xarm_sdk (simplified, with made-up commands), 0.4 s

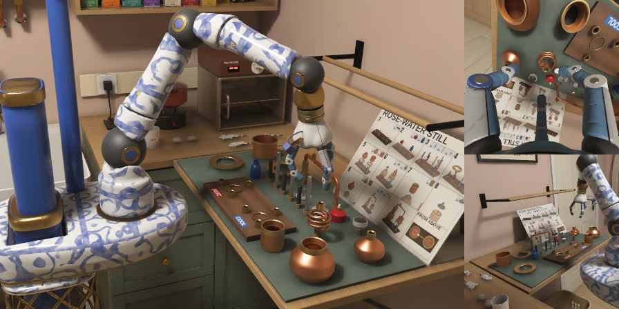R 468 -263 207, 21 1 -98, 7 100 3, 69, tips 0 -48 147, 35 20 147, -35 20 147. Base. Camera -116 -1215 708, 33 86 -38, 94 -35 3
arm.set_servo_cartesian([468.0, -263.3, 206.6, 178.5, 11.9, 175.9])
arm.set_gripper_position(416)
arm.move_thumb(0.0, -47.8, 147.1)
arm.move_index(34.6, 20.1, 147.1)
arm.move_middle(-35.1, 20.1, 147.1)
base.move(0.0, 0.0, 0.0)

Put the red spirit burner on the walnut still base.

arm.set_servo_cartesian([547.5, -239.4, 150.1, 178.0, 12.1, 174.9])
arm.set_gripper_position(306)
arm.move_thumb(0.0, -38.0, 146.9)
arm.move_index(32.8, 19.1, 146.0)
arm.move_middle(-33.1, 19.1, 146.0)
base.move(0.1, -0.1, 0.0)
